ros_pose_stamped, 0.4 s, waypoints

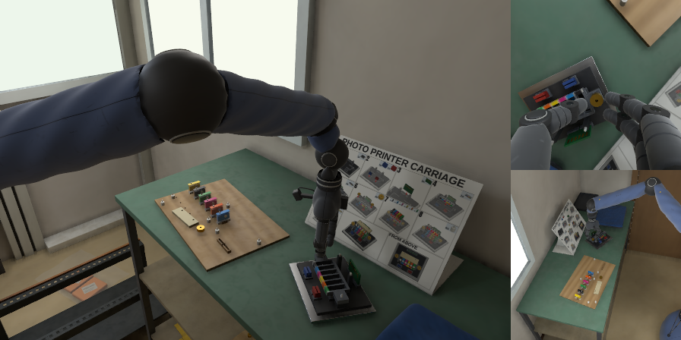R -54 -1080 87, 0 1 -100, 71 -70 -1, 27, tips 0 -26 177, 15 24 178, -15 24 178. Base. Camera -692 -567 736, 79 -39 -47, -45 -89 -1
pose: {position: {x: -0.0543, y: -1.0804, z: 0.0869}, orientation: {x: -0.923, y: -0.385, z: 0.000, w: 0.003}}
gripper: {position: 0.0270}
thumb: {thumb_x: 0.0000, thumb_y: -0.0257, thumb_z: 0.1768}
index: {index_x: 0.0152, index_y: 0.0239, index_z: 0.1778}
middle: {middle_x: -0.0152, middle_y: 0.0236, middle_z: 0.1780}
base: {forward: 0.0000, left: 0.0000, turn_left: 0.000}

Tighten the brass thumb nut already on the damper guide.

pose: {position: {x: -0.0541, y: -1.0821, z: 0.0856}, orientation: {x: -0.677, y: -0.736, z: -0.002, w: 0.003}}
gripper: {position: 0.0274}
thumb: {thumb_x: 0.0000, thumb_y: -0.0263, thumb_z: 0.1768}
index: {index_x: 0.0152, index_y: 0.0243, index_z: 0.1779}
middle: {middle_x: -0.0152, middle_y: 0.0246, middle_z: 0.1776}
